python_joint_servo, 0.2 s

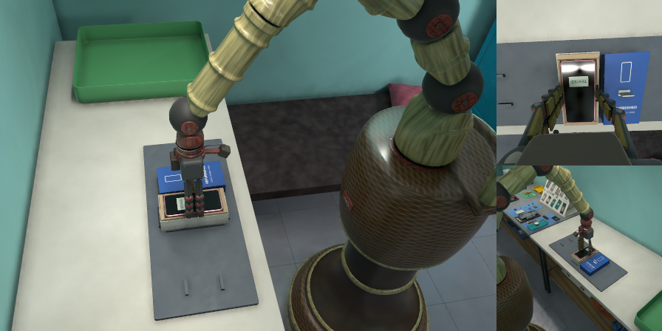R joints 4 35 20 92 1 33 -3, 626 -42 73, 0 0 -100, -3 -100 0, 71. Torso joints 247. Camera 710 718 1003, -20 -66 -72, -97 22 6
arm.servo_j([0.074, 0.603, 0.353, 1.612, 0.009, 0.573, -0.055])
arm.gripper.move(0.071)
torso.move(0.247)

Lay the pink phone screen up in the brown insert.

arm.servo_j([0.073, 0.602, 0.353, 1.613, 0.009, 0.572, -0.055])
arm.gripper.move(0.085)
